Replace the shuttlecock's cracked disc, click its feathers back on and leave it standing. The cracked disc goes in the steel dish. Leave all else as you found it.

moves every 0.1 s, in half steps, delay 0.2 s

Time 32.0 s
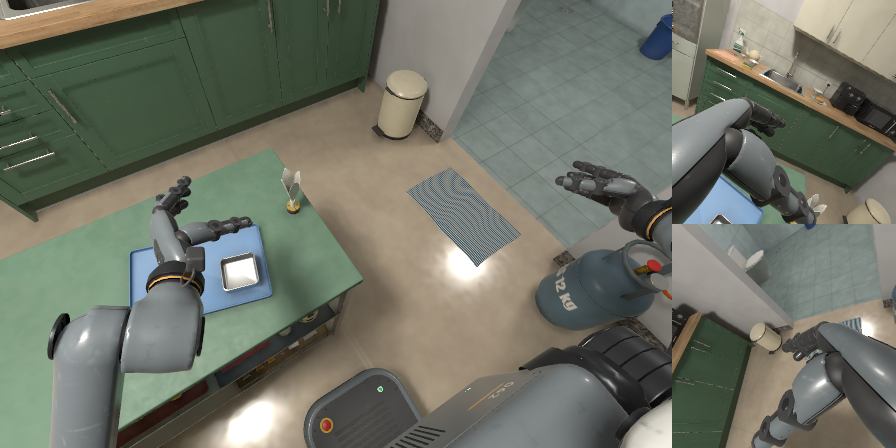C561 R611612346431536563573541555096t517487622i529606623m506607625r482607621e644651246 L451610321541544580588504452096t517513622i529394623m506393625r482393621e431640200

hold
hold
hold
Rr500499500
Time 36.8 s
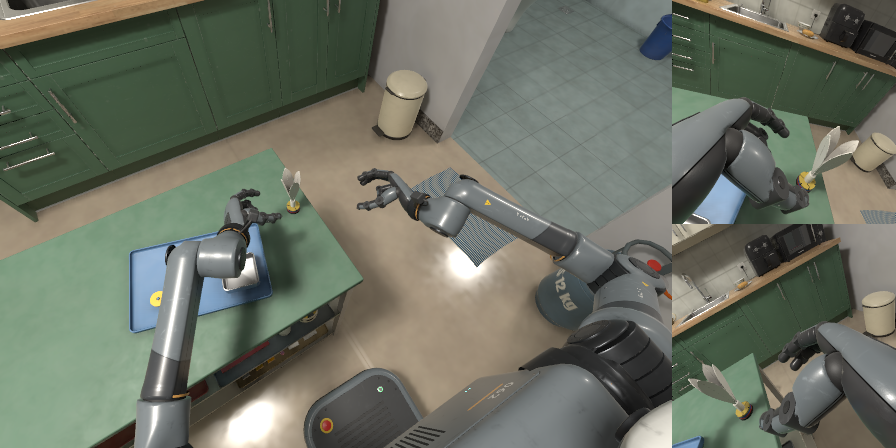C561 R519668371413549506508504600063t517507624i527586625m506587624r487540566e638638305 L460671359558562554573491432042t517494624i527413625m506456574r487460566e440649228

R416550527509478493500t500503500i500495500m500495500 L507550531496506500500t500500499i500502500m500499500r500499500
R424544524507480492500t500503500i500495500m500495500 L507542526496504500500t500496500i500504500m500500499
R434538521505484493500t500504500i500495500m500495500 L505532519496502500500t500505500i501495500m500500502
R453526516504488495500i500496500m500495500 L504522512497502501500t500503500r500500501e517504517
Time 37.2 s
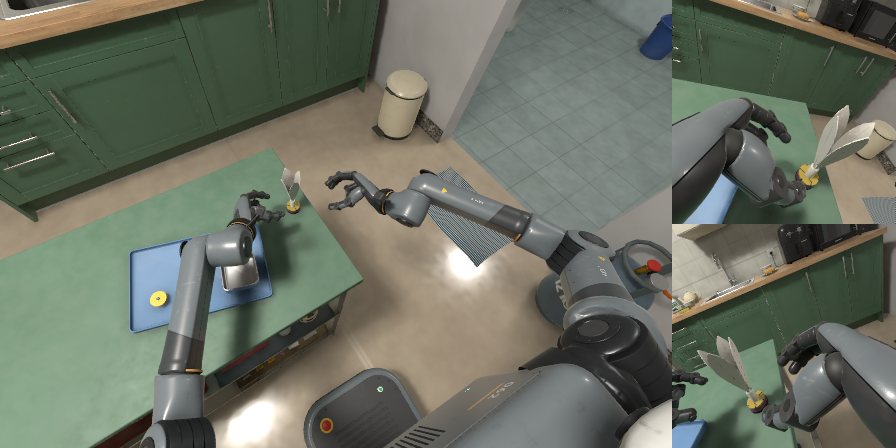C561 R500679376416554494491497600051t517513624i527580625m506580625r487540567e622639319 L462683367560564548569488428031t517486623i526422625m506456573r487460565e444649237

R472516511503492497500t500504500i500497500 L503512510m500500501
R489506506t500501500i500499500m500499500 L503506503
R497502503t500507499i500496500m500497499r500500499
Rt500501500i500499500m500499500r500500499
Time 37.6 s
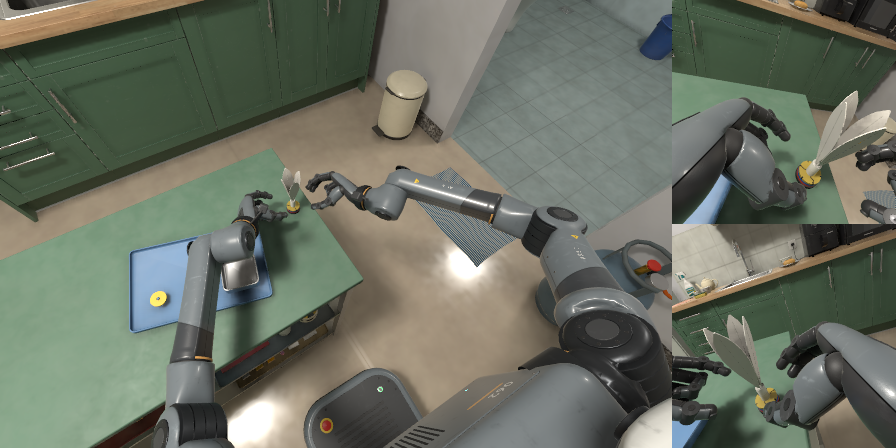C561 R489686379419557487481494598042t517517624i526575625m506575625r487540567e609633328 L463688370561565545568487428037t517490623i527417625m506456575r487460567e447650241

Rt500507499i500497499m500497499 L500498500
Rt500499500i500502500m500501500r500500501
Rr500500501 L498500499
R496502500i500502501 L500502500t500499500i500501500
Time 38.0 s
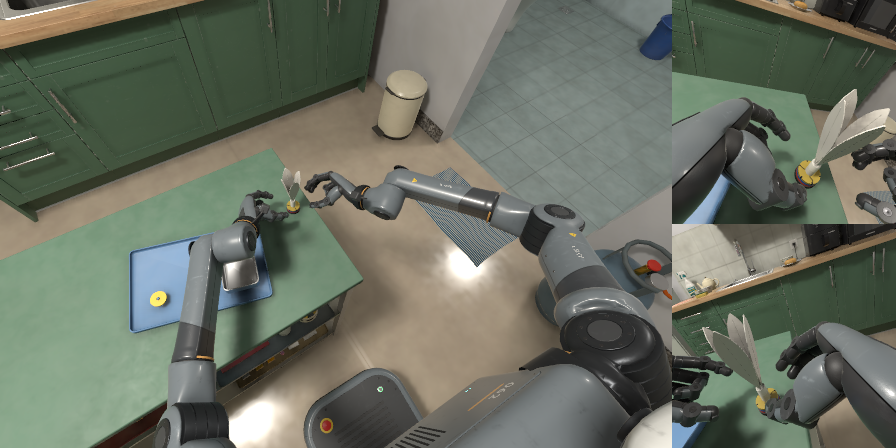C561 R488686380419557487481494598034t517522623i526572624m506572624r487540566e608633328 L464689370561565545568487428038t517491623i527417625m506456575r487460567e448650241

R488506502 L503510503
R477514504t500501500 L509518510t500498500
R465526506t500506499i500497499m500498500r500500498 L511526515t500493500i499506500m500500499r500500499
R459532505500502500500t500502500r500500499 L512530518499500502500t500497500i500504500m500500499r500501500
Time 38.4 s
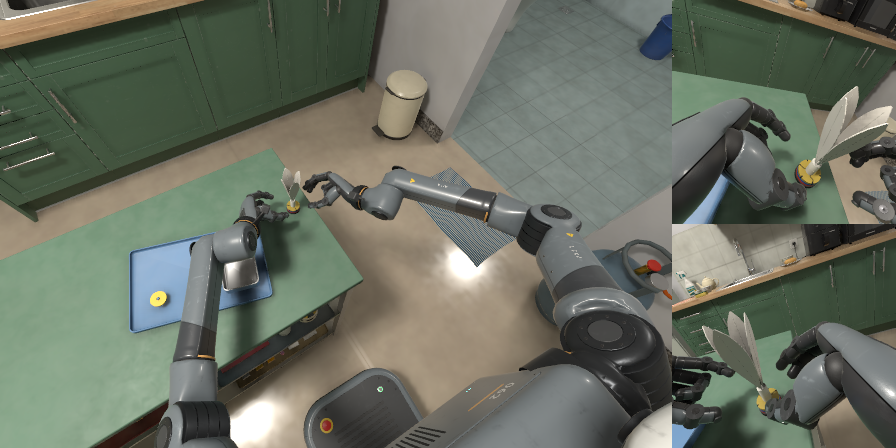C561 R487687380419557487481494598038t517520623i526574625m506574624r487540567e607633328 L464690371561565545568487428036t517490623i527417625m506456575r487460567e448650242

R462528502t500504500i500496500 L512532518t500493500i499508499r500500499
R470520499t500498501i500500501m500500501r500500501 L513530516500500500500t500501500i500501500m500500501r500500501
R477514497t500501500i500500501m500499500 L510524513t500499500i500503500m500500501r500499500
R484510498t501509498i500496499m500495499r500500499 L509516510t500494499i499507499m500500498r500500498
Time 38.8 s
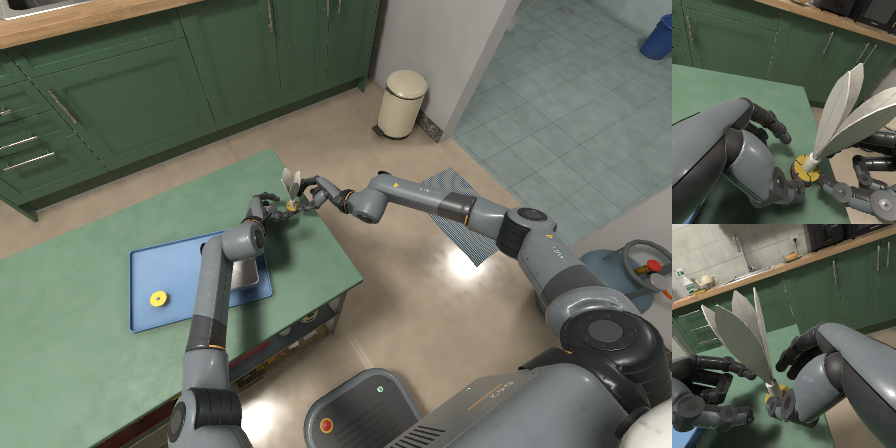C561 R479693381419557488481495598032t517524623i526571624m506572624r487540566e598637328 L467697374561566545568487427028t517485623i526424625m506456574r487460566e452650246

Rt500503500i500495500m500496500r500500501 L508508507t501500500i500501500m500500499r500501500
Rt500503501i499494500m500496501 L509502506t501496500i500504500r500500499
Rt499500501i500496500m500497501r500500501 L509500506t500501501i500496501m500500501r500500501
Rt500502501i499494500m500495500 L510500506t500499500i500499500m500500501
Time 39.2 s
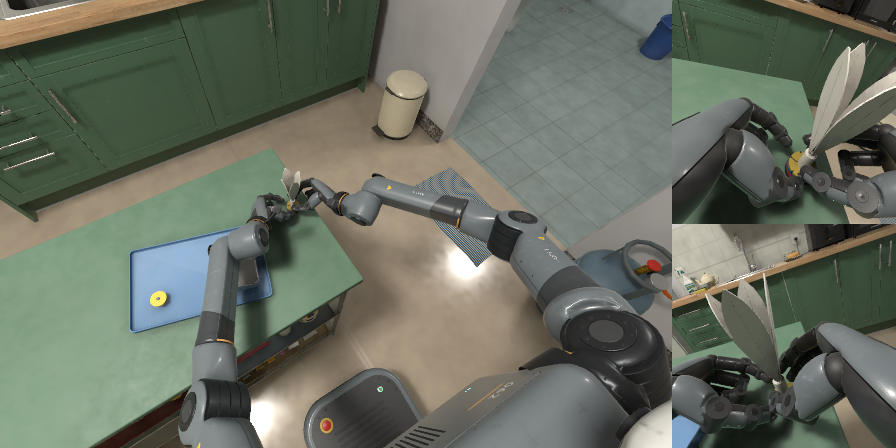C561 R476695380419557488482495598024t517528623i525568625m506568624r487540566e594639328 L469700377561566545567487427024t517482623i526427624m506456574r487460566e455650249

R498500499499500502500t500503500i499494500m500494500 L512500509i500498500r500500501
Rt500503500m500495500 L512500509t501499500i500501500
Rt500503500i499494500m500495500 L510500508t501499500
Rt500498500i500499499m500494499 L507500505
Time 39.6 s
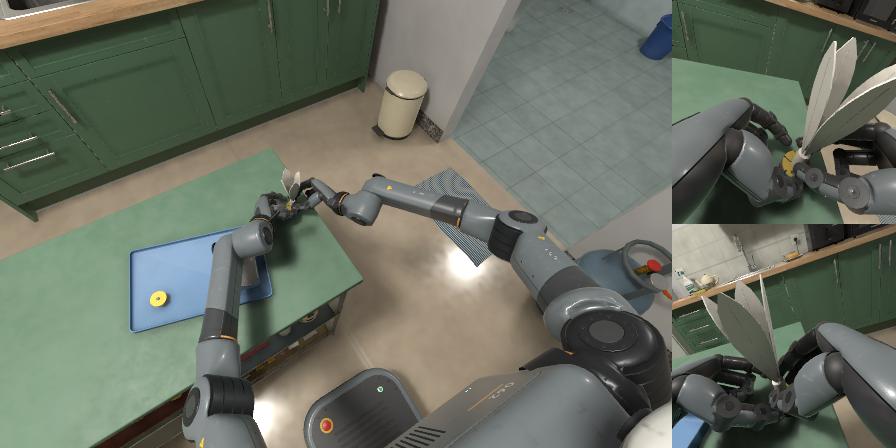C561 R476695380418557488482495598014t517532623i525561625m506563625r487540567e594639328 L471700378561566545567487427024t516482623i526426625m506456575r487460566e456650251

Ri500499499m500494500 Lt501498500
Rt500501500i500497499m500499500
Rt501513497i499490498m500496498r500500498 Lt502499500i500502500
Rt502525491i499484495m500490494r500500497 Lt501500500i499505500
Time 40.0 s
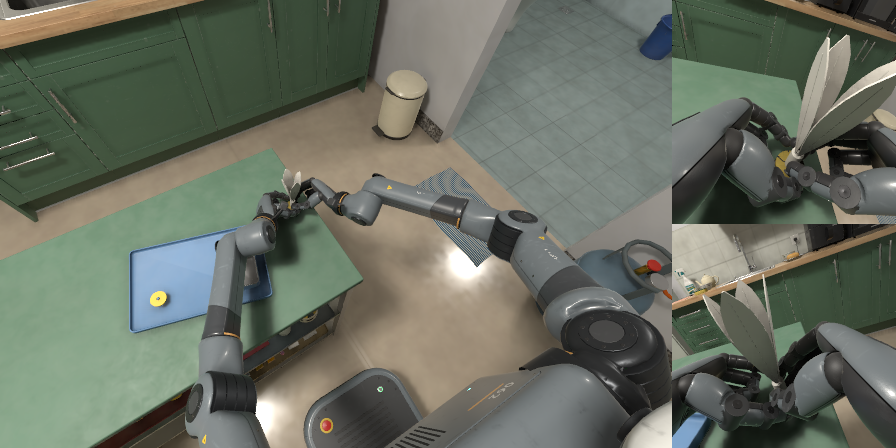C561 R476695380418557488482495598011t517532623i525561625m506558625r487540567e594639328 L472700379561566545568487427024t516482623i526427625m506456575r487460567e457649252

Rt504531486i498481492m500486492
Rr500500497 Lt501497500i500502500
Rt504530486i498480492r500500497 Lt501488498i499509497m500500498r500500498
Rm500486493 Lt501497500i500504499m500500501r500500501
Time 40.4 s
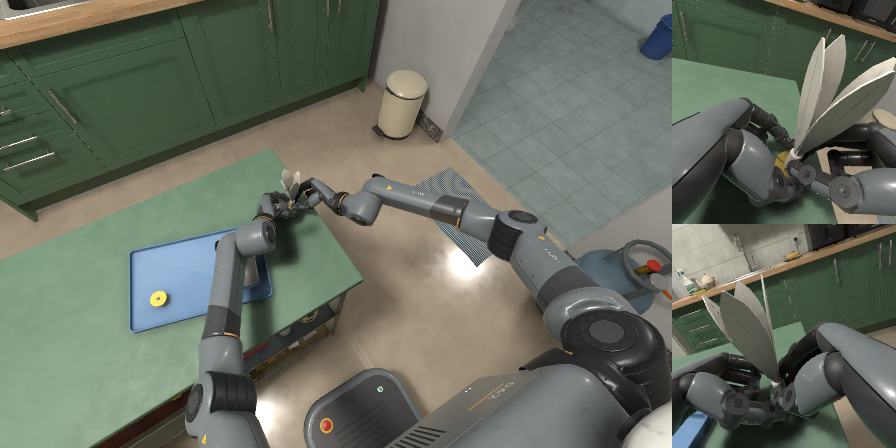C561 R476695380418557488482495598007t517535623i525559625m506557624r487540564e594639328 L472700379561566545568487427022t516482623i525431625m506456575r487460567e457649252

Rt504529487r500500497 Lt501486497i499514496m500500498r500500498
Lt500498500i500498501m500500501r500500501
Lt501488498i499506498m500500498r500500498
Rr500501497 Lt502486497i499509497m500500497r500500497
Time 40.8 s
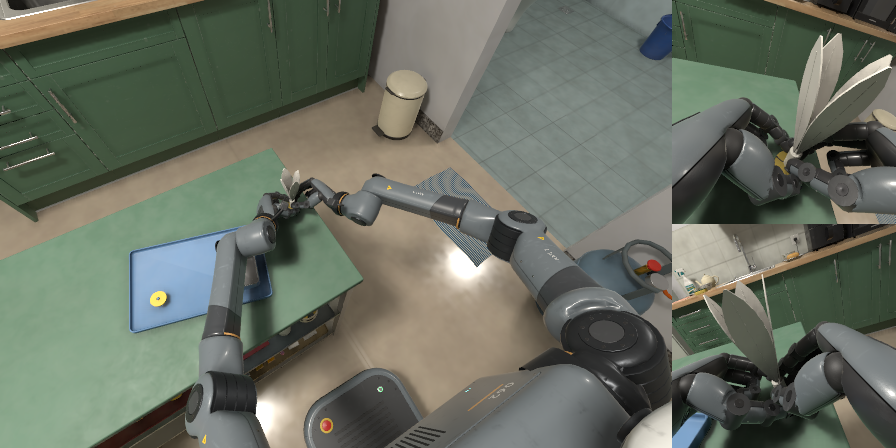C561 R476695380418556488482495598007t517535623i525560626m506557624r487540561e594639328 L472700379561566545568487427015t516478623i525437623m506456574r487460566e457649252

Lt502484497i499510497
Lt502484497i499512496m500500497r500500497
Li499513496m500500497r500500497
Rr500501499 Li499512496m500500497
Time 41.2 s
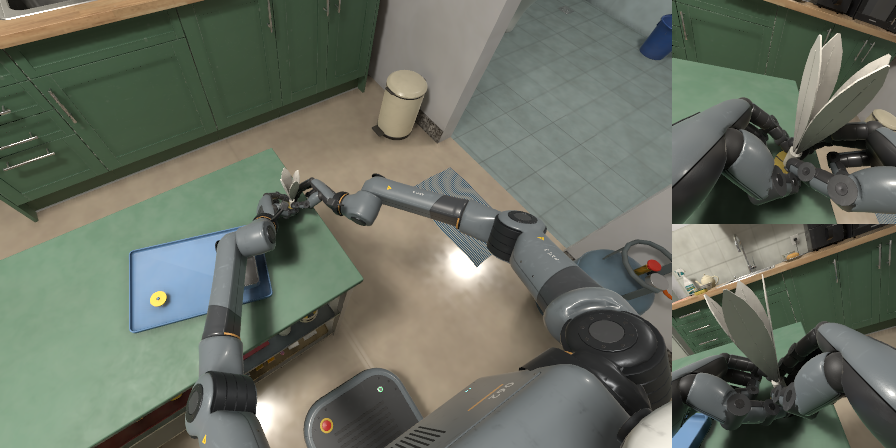C561 R476695380418556488482495598007t517536623i525560626m506557624r487541558e594639328 L472700379561566545568487427013t516477623i525437624m506456571r487460563e457649252

Lt502488498i499509497m500500497r500500497
Lt502492499i499505499m500500497r500499497
R503500499 L497504501t502495499i500503499m500500497
R503498499 L497510501t502496500i500501500r500499499
R500494500 L498514499t501497500i500499500m500499500r500499500
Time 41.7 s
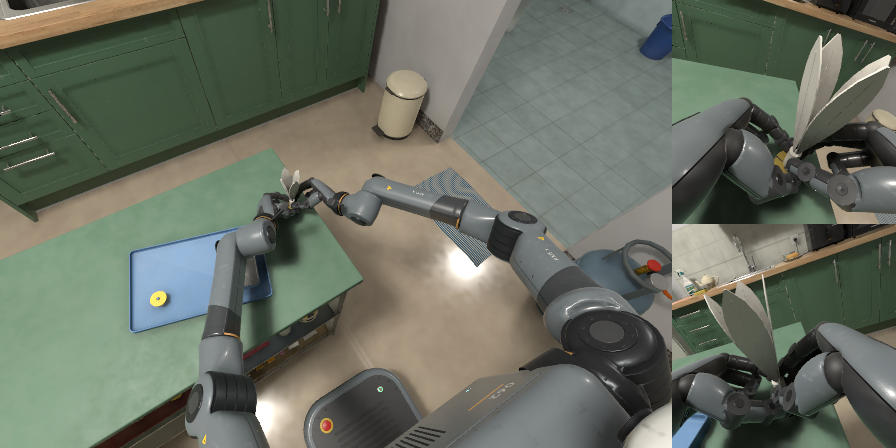C561 R476695380418557488482495598007t517536623i525560626m506557624r486542557e594639328 L472700379561566545568487427014t516477623i525437624m506456566r487459558e457649252

R500488500 L498518499m500500502r500500502
R502482501 L500520500t500495499
R502482501 L501522498m500500502r500500502
R499484502 Lt499495499
